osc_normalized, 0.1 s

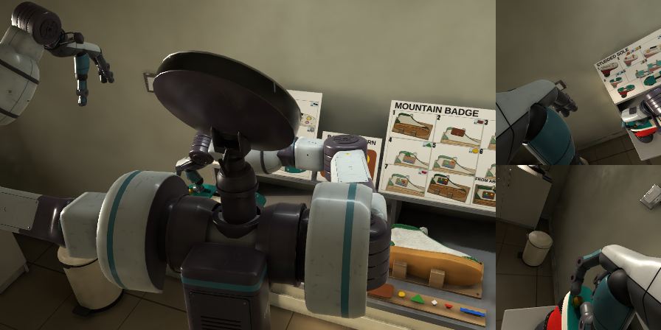R 620 376 214, 0 0 -100, 67 74 1, 0, tips 12 47 133, 38 69 136, 9 55 89. L 454 521 682, 0 0 -100, -100 0 0, 119, tips 21 14 152, 30 -130 154, 6 -130 154. Base. Camera -634 -244 1216, 79 26 -56, 24 -96 -10

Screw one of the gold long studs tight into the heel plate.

[0.000, 0.000, 0.000, 0.000, 0.000, 0.000, 1.00, 0.008, 0.005, -0.006, -0.004, -0.006, -0.008, 0.000, 0.000, 0.000, 0.000, 0.000, 0.000, 0.000, 0.000, 0.000, -1.00, 0.000, 0.000, 0.000, 0.000, 0.000, 0.000, 0.000, 0.000, 0.000, 0.000, 0.000, 0.000]
